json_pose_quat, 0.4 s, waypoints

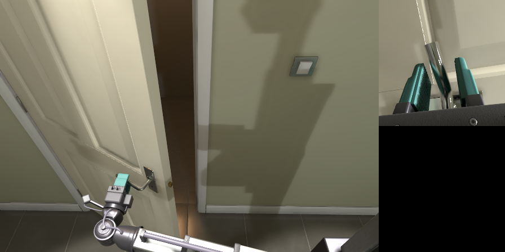R 658 -329 1022, -11 -99 2, 1 2 100, 34. Base. Camera 393 168 1837, 4 -68 -73, -100 -2 -3
{"arm": {"position": [0.658, -0.329, 1.022], "rotation": [0.714, 0.698, -0.038, -0.041], "gripper": 0.034}, "base": [0.000, 0.000, 0.000]}

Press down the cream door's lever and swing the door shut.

{"arm": {"position": [0.657, -0.336, 1.022], "rotation": [0.714, 0.698, -0.037, -0.039]}}
